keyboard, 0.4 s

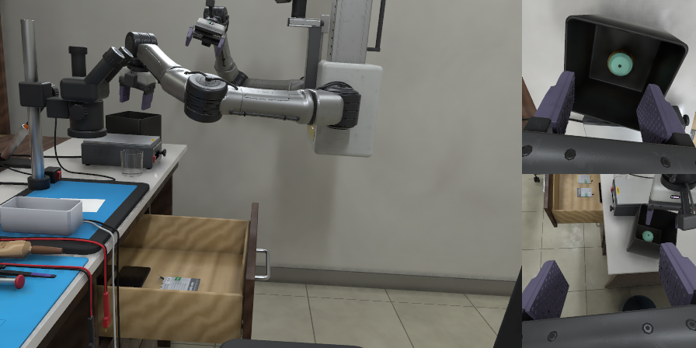R -191 9 1595, -14 57 -81, -97 -25 -1, 94. L -374 187 1422, -16 97 20, 93 22 -29, 66. Base. Camera 565, 2 27 96, 100 -6 0

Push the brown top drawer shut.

L> d17 r42 s73
